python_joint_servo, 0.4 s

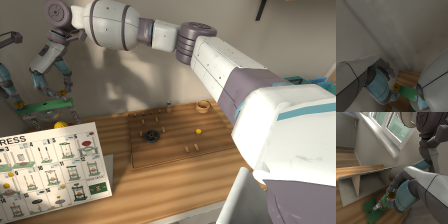R joints 115 45 -81 79 118 -76 -55, 799 -198 318, 0 0 -100, 6 100 0, 20, tips 21 38 152, 34 77 153, 8 80 154. L joints 129 16 -100 79 68 -74 74, 886 -72 332, 0 0 -100, -99 -12 0, 42, tips 22 -27 153, 33 -89 154, 9 -90 155. Torso joints 454. Base. Head -52 42. Camera 181 -66 638, 46 -59 -66, -79 -62 0
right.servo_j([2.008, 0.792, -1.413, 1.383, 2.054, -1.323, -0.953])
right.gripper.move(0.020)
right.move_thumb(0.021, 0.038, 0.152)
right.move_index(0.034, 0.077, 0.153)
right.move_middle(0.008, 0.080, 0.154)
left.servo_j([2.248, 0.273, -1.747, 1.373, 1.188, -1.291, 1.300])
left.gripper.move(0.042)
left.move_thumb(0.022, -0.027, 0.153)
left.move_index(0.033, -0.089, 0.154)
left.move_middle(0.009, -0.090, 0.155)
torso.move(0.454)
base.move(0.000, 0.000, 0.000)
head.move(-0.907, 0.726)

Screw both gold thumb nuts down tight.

right.servo_j([1.991, 0.794, -1.411, 1.386, 2.046, -1.312, -0.959])
right.gripper.move(0.005)
right.move_thumb(0.022, 0.047, 0.150)
right.move_index(0.033, 0.073, 0.152)
right.move_middle(0.009, 0.075, 0.152)
left.move_index(0.033, -0.089, 0.155)
left.move_middle(0.010, -0.090, 0.154)
